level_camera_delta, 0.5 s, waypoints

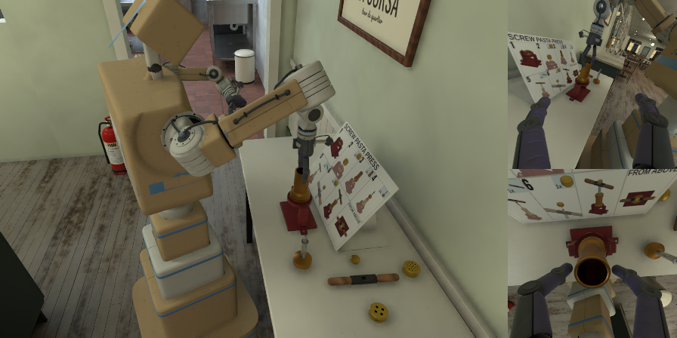R 166 680 882, 0 100 0, 2 0 -100, 60, tips 0 -39 146, 0 38 147. L -26 630 1192, 44 18 -88, -82 -33 -47, 126, tips 0 75 146, 0 -74 147. Base. Camera 886, 0 60 80, 100 0 0

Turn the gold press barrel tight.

R500500500501378500501t500500500i500500500 L500500500 B500500500
